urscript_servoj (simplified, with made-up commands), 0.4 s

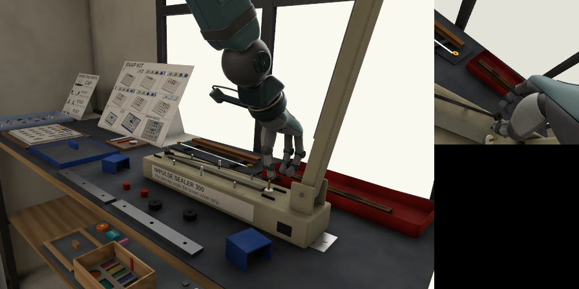R joints 103 42 102 -2 0, -58 -594 91, 0 0 -100, -22 -98 0, 24, tips 15 27 124, 24 66 125, 6 66 125. Torso joints 700. Base. Camera -344 -83 310, 63 -72 -28, -74 -67 3
servoj([1.7925, 0.7405, 1.7884, -0.0329, 0.0005])
rq_move(190)
set_thumb([0.015, 0.027, 0.124])
set_index([0.024, 0.066, 0.125])
set_middle([0.006, 0.066, 0.125])
set_torso([0.700])
set_base([0.000, 0.000, 0.0000])

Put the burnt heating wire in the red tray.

servoj([1.6984, 0.6355, 1.8576, -0.0003, -0.0299])
set_thumb([0.016, 0.027, 0.124])
set_index([0.024, 0.066, 0.126])
